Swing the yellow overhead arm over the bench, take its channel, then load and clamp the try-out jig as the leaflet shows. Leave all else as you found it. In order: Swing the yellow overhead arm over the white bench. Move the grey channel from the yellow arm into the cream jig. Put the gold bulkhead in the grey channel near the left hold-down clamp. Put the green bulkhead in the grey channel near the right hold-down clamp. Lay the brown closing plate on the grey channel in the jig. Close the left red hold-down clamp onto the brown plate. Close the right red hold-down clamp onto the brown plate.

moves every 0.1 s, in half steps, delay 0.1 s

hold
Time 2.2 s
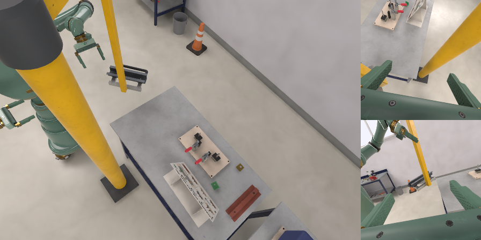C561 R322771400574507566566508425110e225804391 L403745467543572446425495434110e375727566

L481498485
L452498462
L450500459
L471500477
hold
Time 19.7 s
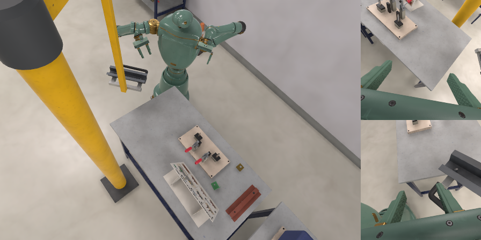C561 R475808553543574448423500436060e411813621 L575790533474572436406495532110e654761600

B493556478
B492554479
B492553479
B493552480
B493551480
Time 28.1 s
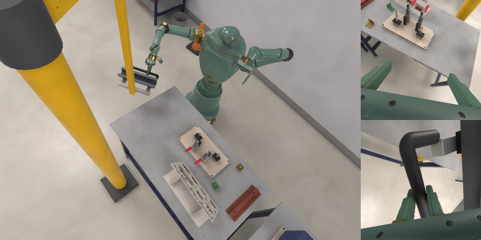C561 R477849539476576440473435429022e502813644 L636790497458572445418495556110e730761541

R594502455501512497500
R595502453501512497500
R591502450501512497500
R590502448501510497500
R588502445499512498500
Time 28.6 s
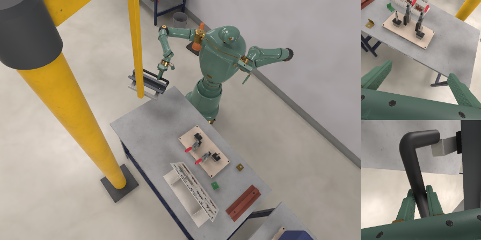C561 R500849528468577444464436433022e501811629 L636790497458572445418495556110e730761541

R586502444499512498500
R584502441499512498500
R580502438499512498500
R579502436499512498500
R575502434499512498500
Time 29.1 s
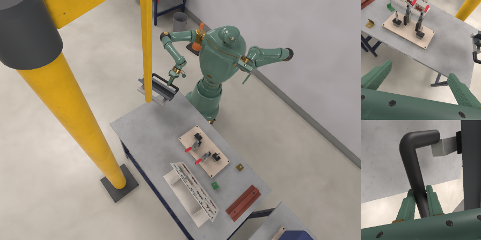C561 R521849513461576449455436438022e507807604 L637790498458572445418495556110e730761541

R574502430499512498500
R572502427500512500500
R569502426498512501500
R565502423498512501500
R561502423498510501500
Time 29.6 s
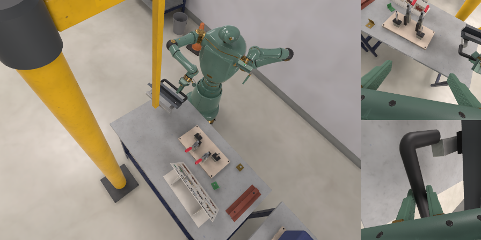C561 R540849496454577455446436445022e523804579 L637790498458572445417495556110e730761541

R556502424498510501500
R547502431496508502500
R536500441496506502500
R522500454496504502500
R515500465498502501500
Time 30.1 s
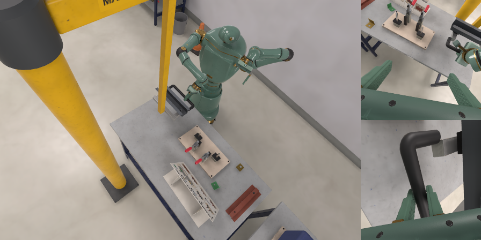C561 R553849481451577460441436450022e541804564 L637790497458572445417495556110e730761541

R508500473498502501500
R504500475
R500500479
R499500482496500502500
R499500482
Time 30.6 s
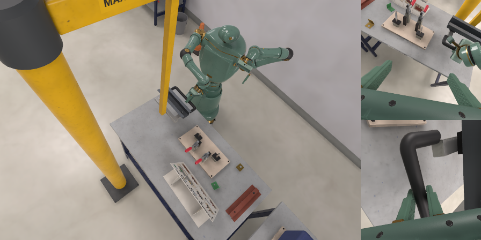C561 R555849479450577461440437451022e546805562 L636790498458572445418495557110e730761541

hold
hold
R502502495500500500500 B500500500
R502502495
hold
hold
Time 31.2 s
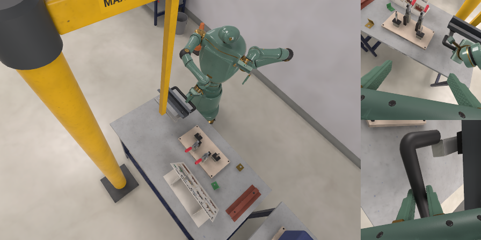C561 R555849479450577461440437451022e546804562 L636790497458572445418495556110e730761541

R502500499
hold
hold
hold
R501498502
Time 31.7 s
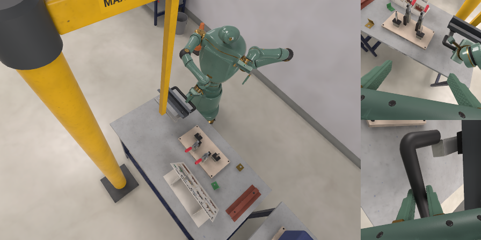C561 R555849478450577461440437451022e546804562 L636790497458572445418495556110e730761541

hold
hold
hold
R501498502500500500528
hold
hold
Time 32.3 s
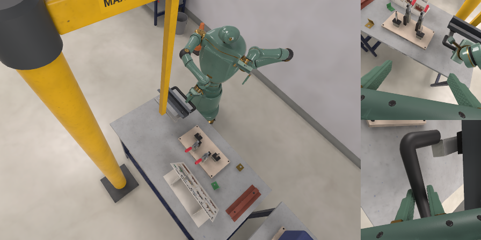C561 R555849479450577461440437452049e546804563 L636790497458572445418495556110e730761541

R500500500
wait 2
R504496503
R521468509496500502500e508464502
R537434518e515428510
R525418541499500494500e489422526
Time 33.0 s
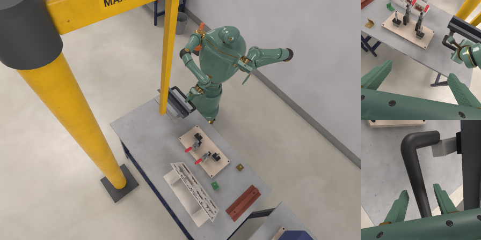C561 R558845480450576460440435452050e547797563 L636791497458573445418495556110e730761541

R501422564500500484500
R473428576498502476500
R461436578497502474500
R457440580497502474500
R457446585498502476500
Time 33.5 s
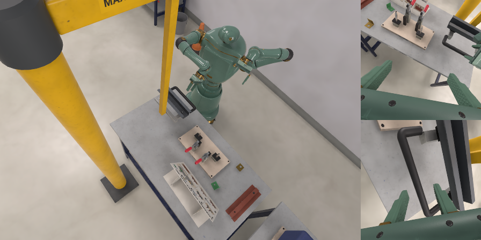C561 R555826497463583458430445454050e529785580 L636791497458572445418495557110e730761541

R453454589499502473500
R450462591497502470500
R451468593498504467500
R452474595497504465500
R452478595497502465500e442548602
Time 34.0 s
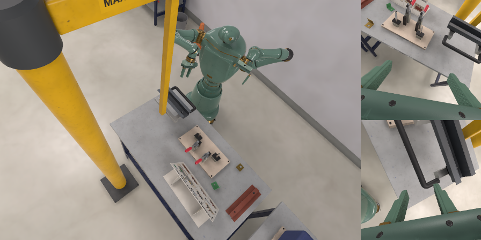C561 R542814523487588455416466458050e511789605 L636790497458572446418495557110e730761541

R450482596497502465500e452554599
R447484595498502467500
R448484597498502467500
R450482596496502468500
R452484592497502470500
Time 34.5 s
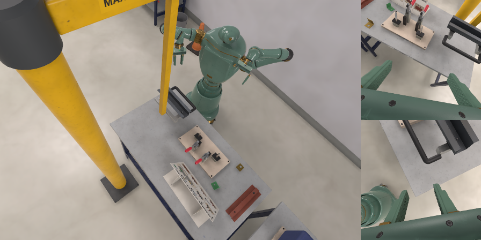C561 R530810545510587452409488459050e502801633 L636790497458572446418495557110e730761541

R467490561500502479500
R486496524500500491500
hold
R500500500
hold
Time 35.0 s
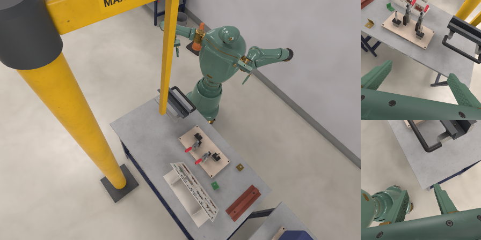C561 R524809556521584450408499460050e502804642 L636791497458572445418495556110e730761541

B502501501
B505503504
B508506506
B512508508
B516510510
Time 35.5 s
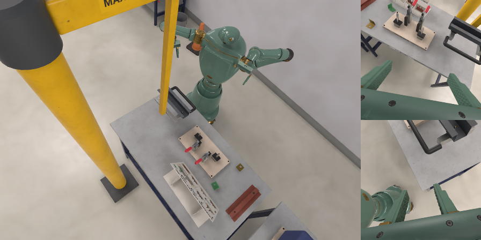C561 R525808551521584450409499459050e502804636 L638790494459572445417495555110e731761538

B518512513
B521514515
B524516517
B527518518
B528519519
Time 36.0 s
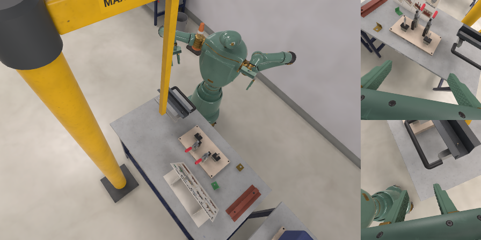C561 R528808532524584452411499454050e500804614 L644790481462572443414495551110e734761529

B529520520
B530520521
B531521521
B532521522
B531521522
